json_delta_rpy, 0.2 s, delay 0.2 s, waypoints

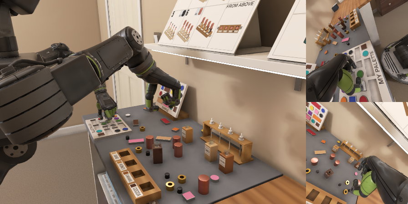R 411 -309 212, 0 1 -100, 100 2 0, 18, tips 17 24 106, 17 70 108, 6 43 74, -10 40 66, -21 39 60. L 330 162 23, -7 9 -99, -28 95 11, 17, tips 17 -25 107, 17 -69 108, 6 -44 72, -10 -41 63, -22 -40 56. Base. Camera 126 -876 448, 38 87 -31, 91 -42 -4

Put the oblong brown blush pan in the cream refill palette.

{"right": {"position": {"x": 0.5, "y": -0.2, "z": 0.0}, "rotation": {"roll": 0.1, "pitch": 0.0, "yaw": 0.0}, "index": {"index_x": -0.3, "index_y": 0.0, "index_z": -0.1}, "middle": {"middle_x": 0.0, "middle_y": -0.1, "middle_z": 0.1}, "ring": {"ring_x": -0.1, "ring_y": -0.1, "ring_z": 0.0}, "little": {"little_x": -0.4, "little_y": 0.3, "little_z": -0.1}}, "left": {"position": {"x": 52.7, "y": -15.5, "z": 9.0}, "rotation": {"roll": -2.2, "pitch": -1.2, "yaw": 21.6}, "grip": 0.18, "thumb": {"thumb_x": -0.1, "thumb_y": 0.8, "thumb_z": 0.0}, "index": {"index_x": -0.3, "index_y": -0.7, "index_z": 0.0}, "middle": {"middle_x": 0.0, "middle_y": 0.4, "middle_z": 1.3}, "ring": {"ring_x": 0.0, "ring_y": 1.1, "ring_z": 3.0}, "little": {"little_x": 0.7, "little_y": 1.3, "little_z": 3.4}}, "base": {"forward": -0.1, "left": 0.0, "turn_left": 0.0}}
